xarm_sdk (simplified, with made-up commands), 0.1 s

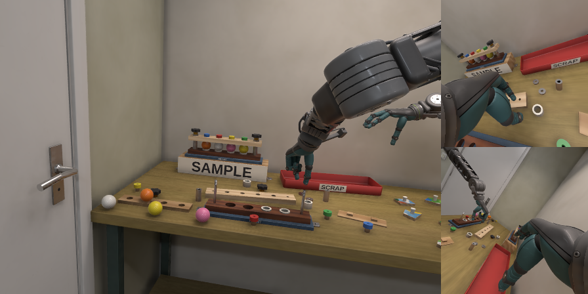R 356 -263 1098, 38 32 -87, 67 55 50, 96, tips 15 -12 123, 21 106 124, 4 106 125, -13 107 122. L 483 110 967, -8 -11 -99, -87 50 1, 18, tips 15 -23 124, 15 -71 125, 7 -43 74, -10 -41 66. Base. Camera 85 999 1263, 63 -75 -22, -76 -65 6
right.set_servo_cartesian([355.6, -262.6, 1097.6, 150.3, -0.6, 129.5])
right.set_gripper_position(850)
right.move_thumb(14.9, -12.0, 123.1)
right.move_index(21.1, 105.7, 124.2)
right.move_middle(3.9, 106.3, 125.3)
right.move_ring(-12.5, 106.7, 121.6)
left.set_servo_cartesian([483.2, 110.4, 967.0, 179.3, -7.4, -119.8])
left.set_gripper_position(163)
left.move_thumb(15.0, -23.4, 124.5)
left.move_index(14.9, -70.6, 125.1)
left.move_middle(6.6, -43.1, 73.9)
left.move_ring(-9.9, -40.6, 65.6)
base.move(0.0, 0.0, 0.0)

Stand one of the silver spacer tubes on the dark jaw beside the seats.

right.set_servo_cartesian([355.5, -262.8, 1097.5, 150.3, -0.6, 129.5])
left.set_servo_cartesian([469.7, 57.4, 968.2, 179.3, -9.9, -123.3])
left.move_thumb(15.1, -23.4, 124.5)
left.move_index(14.7, -70.7, 125.1)
left.move_middle(6.6, -43.1, 74.1)
left.move_ring(-9.9, -40.6, 65.7)
base.move(0.1, 0.1, 0.0)
